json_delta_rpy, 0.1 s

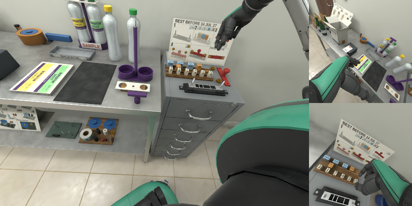R 438 -533 1030, -10 19 -98, 75 -63 -20, 11, tips 15 29 124, 15 65 125, 6 44 75, -10 40 67, -21 39 60. L 491 172 1191, 11 -72 -68, -88 -38 27, 96, tips 15 12 123, 21 -106 124, 4 -106 125, -13 -107 122, -28 -104 102. Base. Head -31 40. Camera 159 -44 1222, 51 -39 -76, -50 -86 10

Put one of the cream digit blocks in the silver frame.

{"right": {"position": {"x": 2.0, "y": 0.6, "z": -3.3}, "rotation": {"roll": 0.8, "pitch": -1.6, "yaw": 0.0}, "grip": 0.14, "thumb": {"thumb_x": -0.1, "thumb_y": -1.9, "thumb_z": 0.0}, "index": {"index_x": 0.2, "index_y": 2.5, "index_z": -0.1}}}
